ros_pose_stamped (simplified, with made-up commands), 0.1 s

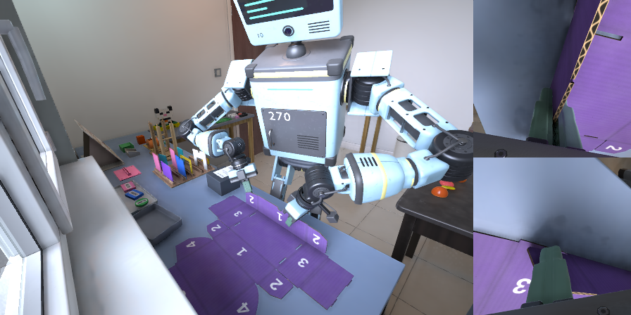R 302 -95 43, 14 40 -91, -44 85 30, 0. L 382 101 45, -13 -40 -91, 94 -33 1, 3. Base. Camera 944 280 552, -76 -51 -41, -53 85 -7
right_pose: {position: {x: 0.3024, y: -0.0950, z: 0.0435}, orientation: {x: -0.207, y: 0.954, z: 0.184, w: 0.113}}
right_gripper: {position: 0.0000}
left_pose: {position: {x: 0.3825, y: 0.1011, z: 0.0453}, orientation: {x: 0.797, y: 0.564, z: -0.173, w: 0.126}}
left_gripper: {position: 0.0026}
base: {forward: 0.0000, left: 0.0000, turn_left: 0.000}

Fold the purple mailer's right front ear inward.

right_pose: {position: {x: 0.3464, y: -0.0993, z: 0.0396}, orientation: {x: -0.139, y: 0.969, z: 0.181, w: 0.098}}
right_gripper: {position: 0.0003}
left_pose: {position: {x: 0.3796, y: 0.1010, z: 0.0373}, orientation: {x: 0.796, y: 0.564, z: -0.179, w: 0.122}}
left_gripper: {position: 0.0001}
base: {forward: 0.0002, left: -0.0001, turn_left: 0.000}
